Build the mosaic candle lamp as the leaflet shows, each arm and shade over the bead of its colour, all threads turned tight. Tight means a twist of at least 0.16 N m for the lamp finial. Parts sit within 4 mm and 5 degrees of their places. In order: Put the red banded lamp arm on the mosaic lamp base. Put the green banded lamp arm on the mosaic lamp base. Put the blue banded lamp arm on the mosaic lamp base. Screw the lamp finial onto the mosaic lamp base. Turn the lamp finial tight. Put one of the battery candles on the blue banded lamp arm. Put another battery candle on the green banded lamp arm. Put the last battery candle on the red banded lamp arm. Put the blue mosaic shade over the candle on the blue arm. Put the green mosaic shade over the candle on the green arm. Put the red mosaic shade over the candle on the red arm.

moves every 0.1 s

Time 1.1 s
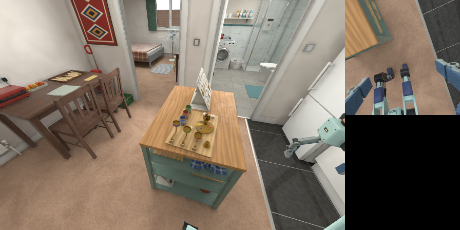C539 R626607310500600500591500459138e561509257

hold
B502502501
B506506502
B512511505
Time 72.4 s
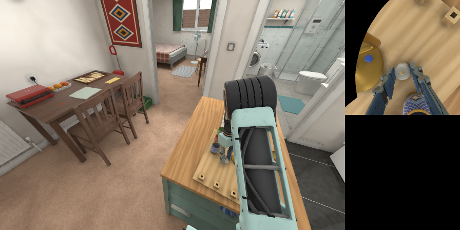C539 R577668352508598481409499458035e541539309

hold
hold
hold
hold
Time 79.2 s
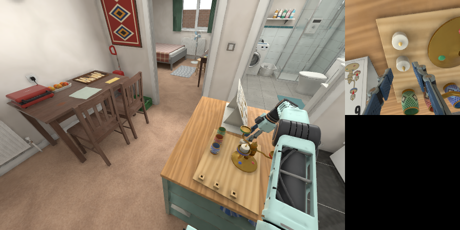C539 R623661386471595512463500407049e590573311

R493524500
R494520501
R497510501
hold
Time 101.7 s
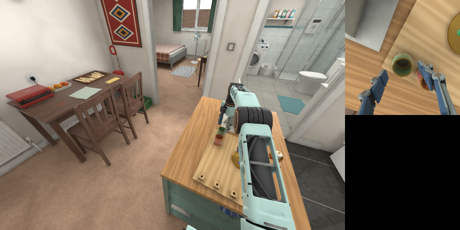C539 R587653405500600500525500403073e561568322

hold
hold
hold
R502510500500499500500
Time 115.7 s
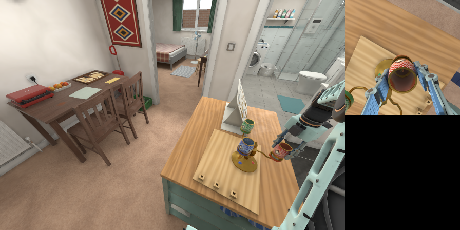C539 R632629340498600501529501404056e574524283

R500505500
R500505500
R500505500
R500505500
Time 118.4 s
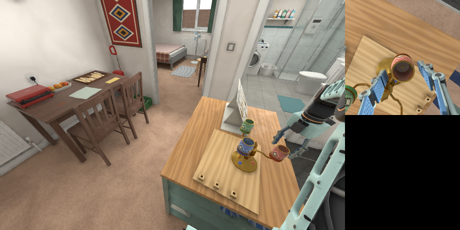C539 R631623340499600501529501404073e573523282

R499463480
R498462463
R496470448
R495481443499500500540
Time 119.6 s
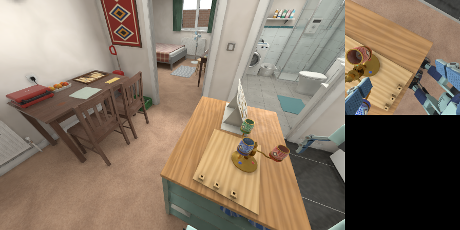C539 R628606303500600501529500404138e559508256

hold
hold
hold
hold
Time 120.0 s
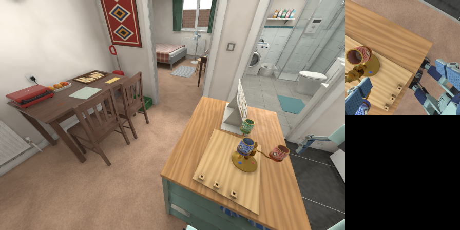C539 R628606303500600500529500404138e559508256

hold
hold
hold
hold
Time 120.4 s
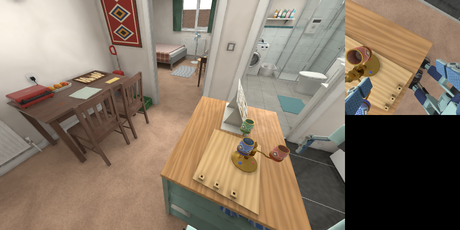C539 R628606304500600500529500404138e559508256

done
